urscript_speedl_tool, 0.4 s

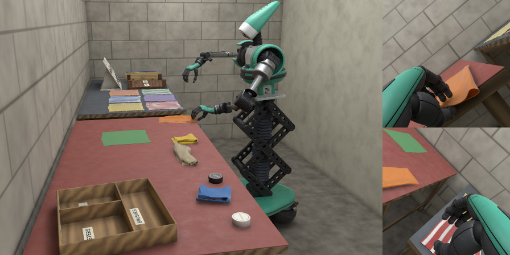R -4 435 2708, -13 98 -13, -84 -18 -51, 40, tips 15 19 124, 21 75 125, 4 74 125, -12 75 122, -27 77 110. L 25 630 2387, -67 74 -3, 74 67 2, 15, tips 16 -32 124, 21 -62 125, 4 -62 125, -13 -59 122, -27 -61 110. Base. Camera 641, 0 28 96, 100 0 0

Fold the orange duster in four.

speedl(in_tool([0.000, 0.000, 0.000, 0.00, 0.00, 0.00]), a=5) # right
rq_move(149) # right
set_thumb([0.000, 0.000, 0.000]) # right
set_index([0.000, 0.000, 0.000]) # right
set_middle([0.000, 0.000, 0.000]) # right
set_ring([0.000, 0.000, 0.000]) # right
set_little([0.000, 0.000, 0.000]) # right
speedl(in_tool([0.001, 0.000, -0.007, 0.00, 0.00, 0.00]), a=5) # left
rq_move(246) # left
set_thumb([0.001, -0.019, -0.006]) # left
set_index([0.000, 0.012, -0.002]) # left
set_middle([0.000, 0.007, 0.000]) # left
set_ring([0.000, 0.009, 0.000]) # left
set_little([-0.001, 0.010, -0.001]) # left
set_base([0.000, 0.000, 0.000])
